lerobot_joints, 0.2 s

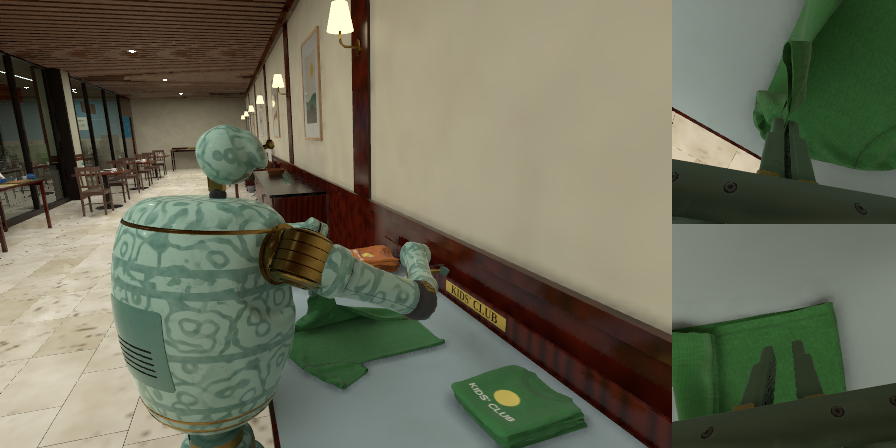R joints 63 29 -52 71 80 -106 97, 616 -264 84, 20 -6 -98, -55 -83 -6, 18. L joints 81 15 -82 102 117 -131 108, 435 39 156, 7 13 -99, -39 -91 -15, 2. Torso joints 323. Base. Camera -481 -711 659, 79 56 -23, 57 -82 -3
{"right_j1.pos": 62.5, "right_j2.pos": 28.8, "right_j3.pos": -51.7, "right_j4.pos": 70.7, "right_j5.pos": 79.7, "right_j6.pos": -106.4, "right_j7.pos": 97.1, "right_grip.pos": 17, "left_j1.pos": 80.5, "left_j2.pos": 14.9, "left_j3.pos": -81.7, "left_j4.pos": 101.6, "left_j5.pos": 117.2, "left_j6.pos": -131.1, "left_j7.pos": 107.8, "left_grip.pos": 2, "t1.pos": 322.6, "forward.pos": 0.0, "left.pos": 0.0, "turn_left.pos": 0.0}

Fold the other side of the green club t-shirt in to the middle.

{"right_j1.pos": 62.6, "right_j2.pos": 28.8, "right_j3.pos": -51.7, "right_j4.pos": 70.9, "right_j5.pos": 79.8, "right_j6.pos": -106.6, "right_j7.pos": 97.3, "right_grip.pos": 17, "left_j1.pos": 78.5, "left_j2.pos": 19.4, "left_j3.pos": -76.1, "left_j4.pos": 101.8, "left_j5.pos": 118.3, "left_j6.pos": -132.4, "left_j7.pos": 98.4, "left_grip.pos": 2, "t1.pos": 321.9, "forward.pos": -0.1, "left.pos": -0.1, "turn_left.pos": 0.0}
